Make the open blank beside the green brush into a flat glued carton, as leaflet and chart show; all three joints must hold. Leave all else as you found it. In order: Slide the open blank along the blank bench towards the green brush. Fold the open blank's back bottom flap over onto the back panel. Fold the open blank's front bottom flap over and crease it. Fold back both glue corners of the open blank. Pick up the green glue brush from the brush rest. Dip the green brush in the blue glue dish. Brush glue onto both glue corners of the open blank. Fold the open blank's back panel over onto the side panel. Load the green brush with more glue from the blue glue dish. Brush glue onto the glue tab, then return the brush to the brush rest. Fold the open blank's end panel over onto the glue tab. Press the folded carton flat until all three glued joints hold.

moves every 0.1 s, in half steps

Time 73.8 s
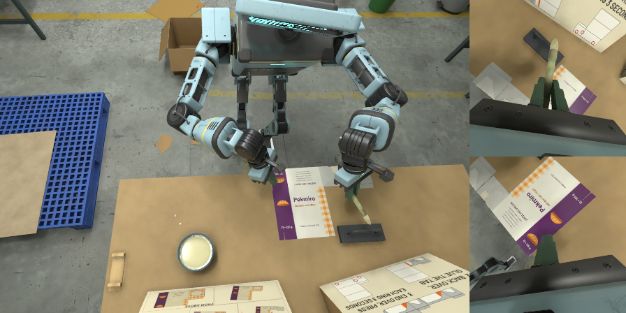C564 R543707325547585476455500411000e462694380 L602691306526588461417500445014e635666383

R500500500
hold
hold
B501499497
B503495487
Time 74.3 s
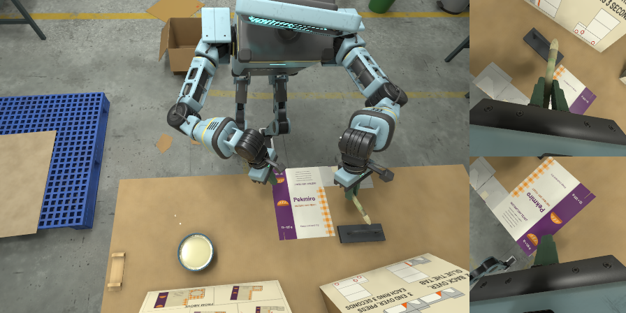C564 R543707325547585476455500411000e462694381 L601691306526588461417500445014e634666383

B506489472
B510482458
R496502499 B513477446
B514473437
B515471431
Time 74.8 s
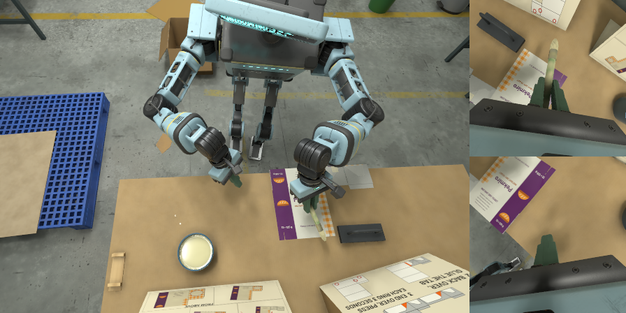C564 R506707322543585469441500420000e436694391 L561691294519588457408500460014e606666364

B516470428
B516470429
B515471433
B513475439
B511479448
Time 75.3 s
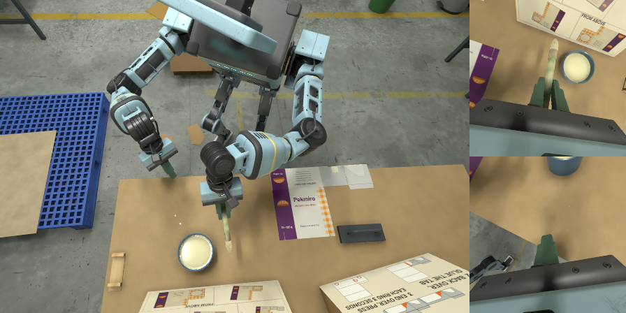C564 R450707331533585459422500438000e400694416 L495691290508588454401501485014e557666346

B509484461
B506490475
B503496489
hold
hold
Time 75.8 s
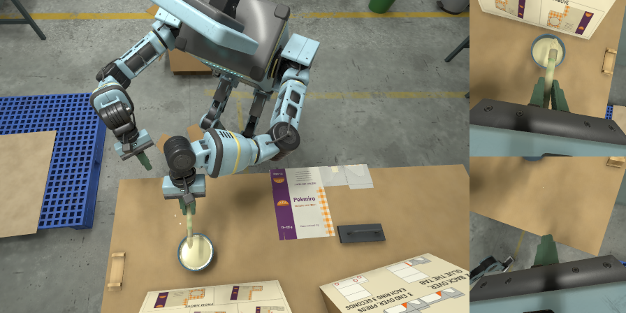C564 R433707337530585456417500444000e390694426 L475691292504588453400500493014e541666343

hold
hold
L503532500
L508566497501500501500
L507574490507500501500
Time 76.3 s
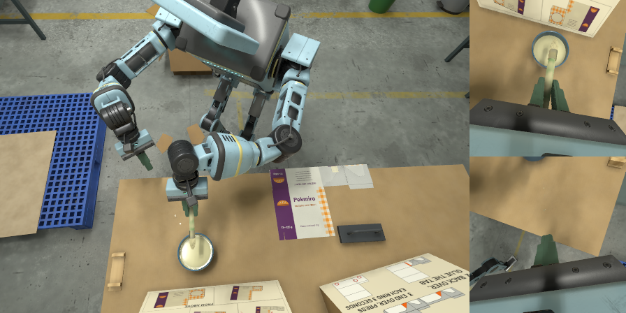C564 R433707337530585456417500444000e390694426 L476698292503588453400500493014e543670342

L503564484513500501500
L502548486516500501500
L501534484517500502500
L501528484517500502500
L501528484516500501500
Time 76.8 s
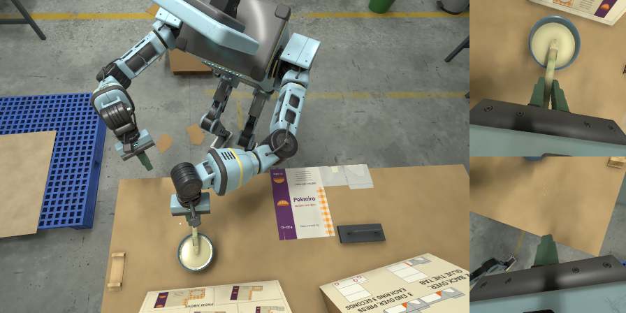C564 R433707337530585456417500444000e390694426 L477710288502594467400500493014e541675343

L499526486516500501500
L498522487513500501500
L500512492507500501500
hold
hold
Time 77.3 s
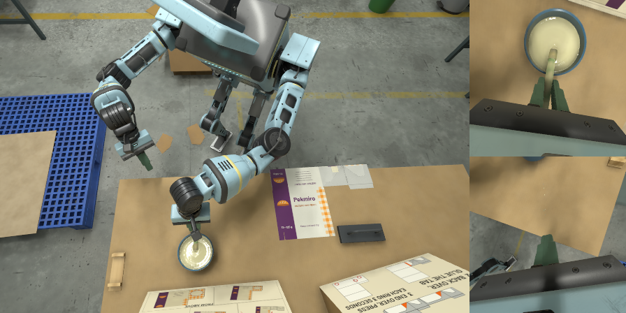C564 R433707337530585456417500444000e390694426 L477715285502597476400500493014e536675344

hold
hold
hold
L500476500
L500450500
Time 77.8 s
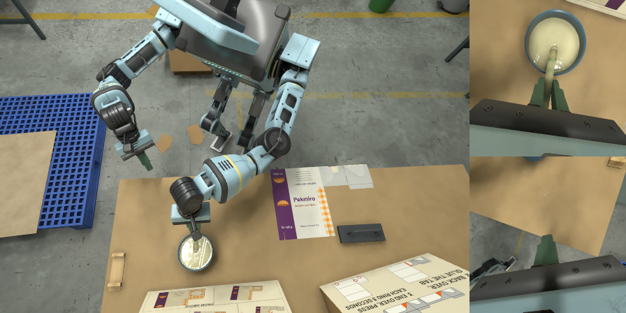C564 R433707337530585456417500444000e390694426 L477713285502597475400500493014e536674344

L499438501
L502440504501502499500
L508444510500508500500
L519452517500514500500
L533476530500522500500
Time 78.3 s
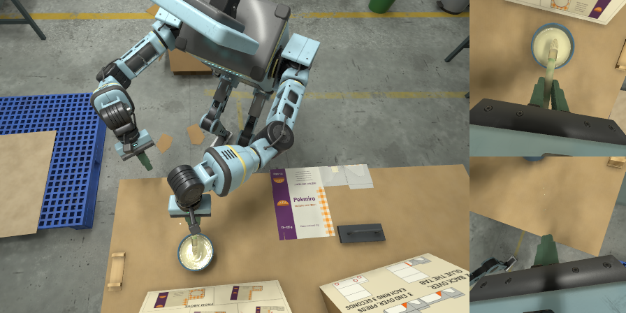C564 R433707337530585456417500444000e390694426 L478697287500597475400500498014e538667344

L542502540500530500500
L548516546500534500500
L549516550500536500500e591518486
L548518551501536499500e587512493
L548518551503536500500e581514497
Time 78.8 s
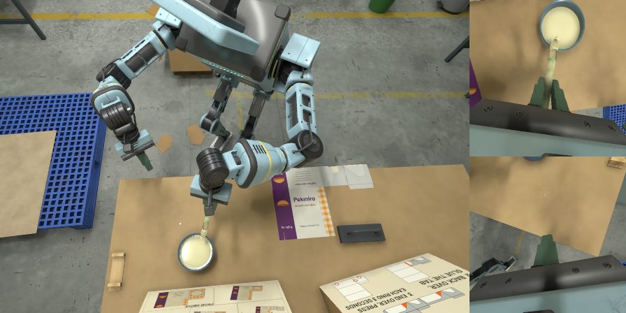C564 R433707337530585456417500444000e390694426 L490700300493597476404500529014e562672339

L548520551503536500500
L549518550500536500500
L548518551500536500500
L548518551501536499500
L548518551501536499500
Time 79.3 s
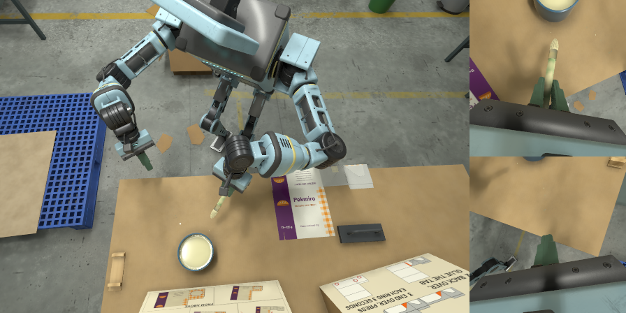C564 R433707337530585456417500444000e390694426 L503705314486597480420501560014e581677341

L548516549500536500500
L539514541501530501500
L528512531503522500500
L515506516501512499500
hold
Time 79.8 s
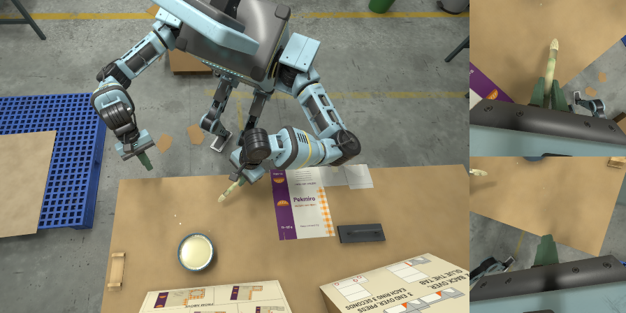C564 R433707337530585456417500444000e390694426 L512708324481597484437500577014e594680345

hold
hold
B499501503
B497505513
B493511527
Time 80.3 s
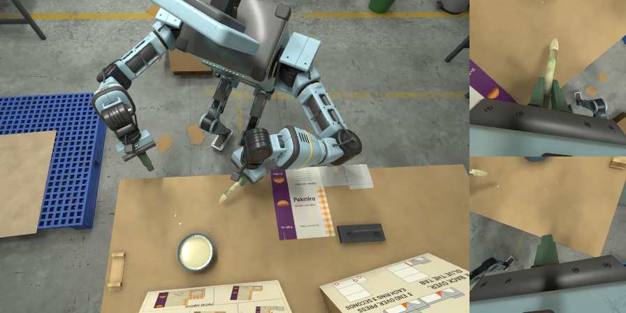C564 R436707336530585456418500443000e392694424 L515708324482597484435500576014e596680346

B489516541
B485520552
B482523562
B481526568
B480527571
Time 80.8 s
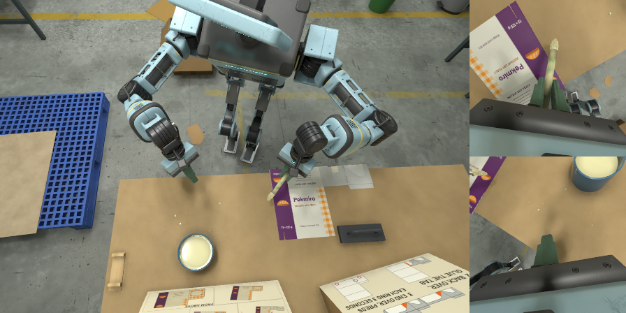C564 R479707325539585464431500427000e418694402 L559708330485597481421500561014e634680368

B480527571
B481525568
B483522561
B486519551
B490515539
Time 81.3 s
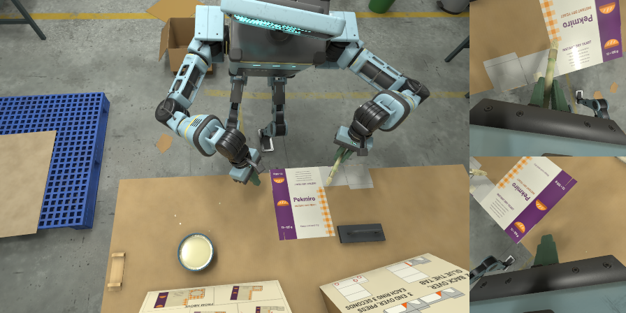C564 R532707324546585474451500413000e454694384 L608708348490597478409500540014e672680403

B494509525
B497504511
hold
hold
hold
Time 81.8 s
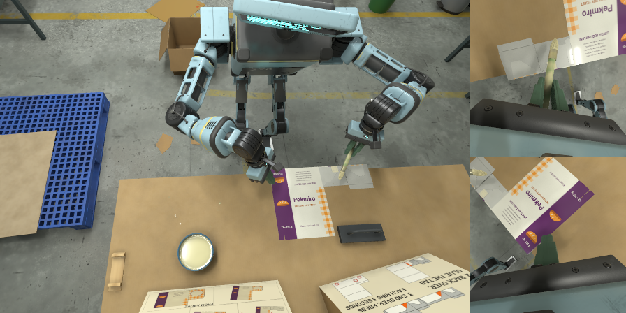C564 R541707325547585476455500411000e461694381 L616708353491597477407500536014e677680411

hold
hold
hold
R528502496 L501500501
R559504489 L503500503
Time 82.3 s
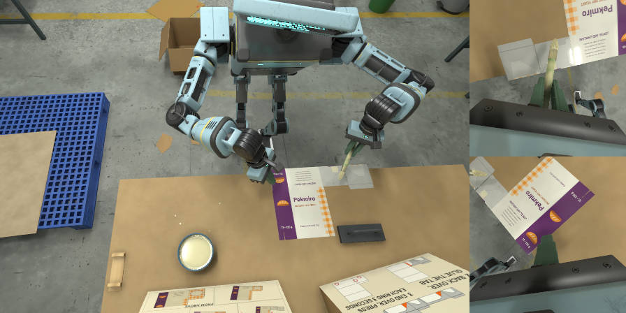C564 R544707325547585476455500411000e462694381 L617708353491597477407500536014e678680411

R580504486
R587504484
R590504484
R591504486
R591504486
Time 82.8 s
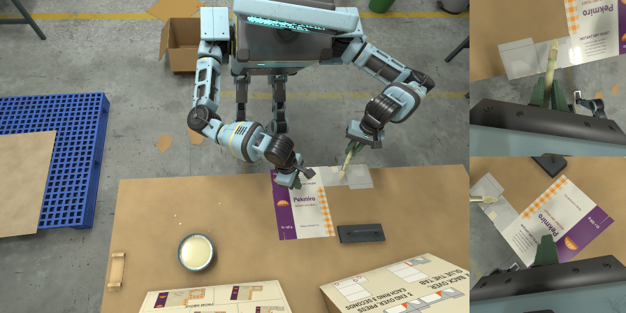C564 R567709321547585477455500411000e483691376 L617708353491597477407500536014e678680411

R590506484499498499500
R588504483
R586504486
R569502490499500501500
R548502492
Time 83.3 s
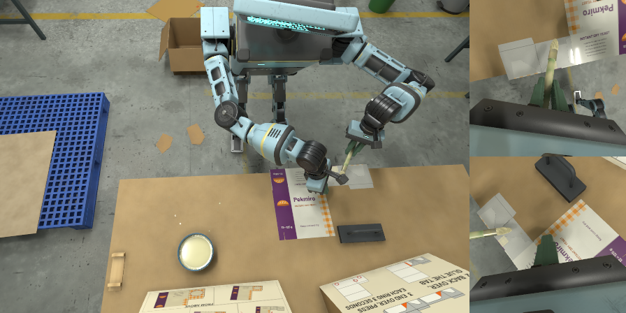C564 R590710317547585477456500410000e507684377 L617708353491597477407500536014e678680411

R524500495
hold
hold
hold
hold
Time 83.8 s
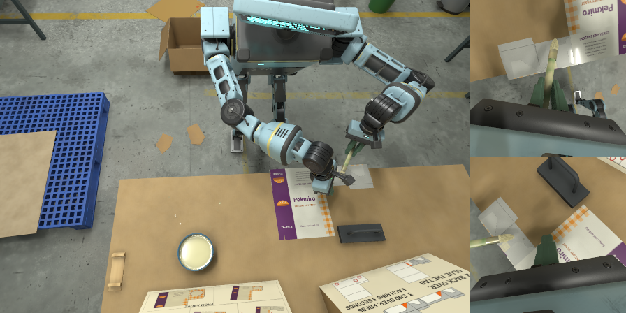C564 R593710316547585476456500410000e510683378 L617708353491597477407500536014e678680411

hold
R499500499
R497500497
L497500500
hold
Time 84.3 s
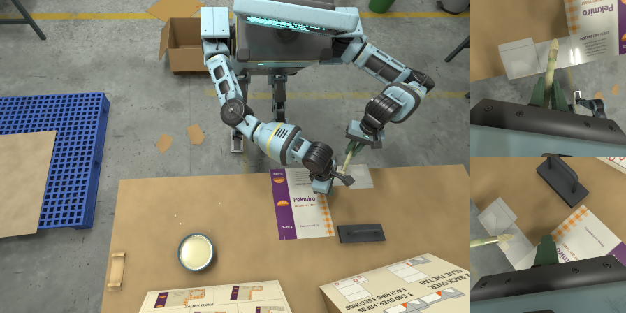C564 R593710316547585476456500410000e510683378 L617708353491597477407500536014e678680411

hold
hold
R501532501 L474516498499498501500
R501564501 L450536498
R500576500 L449550497
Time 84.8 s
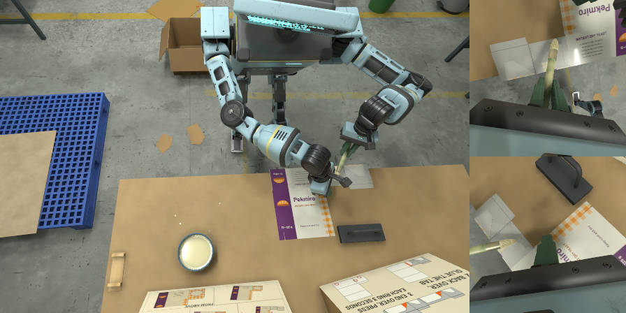C564 R593717316547585476456500410000e510686378 L611712353491597477406500535014e675682408

R501564501 L462550498
R502548504 L482538499
R500532503 L494522503
R500516500 L499510516
L499508528
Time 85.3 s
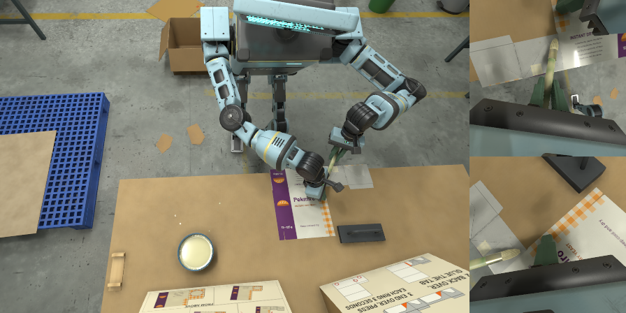C564 R593728317547585476456500410000e509692379 L606720354491596475406500535014e674686407

L500506535504500498500
L499504537
L499502537
L499502537
L499502537
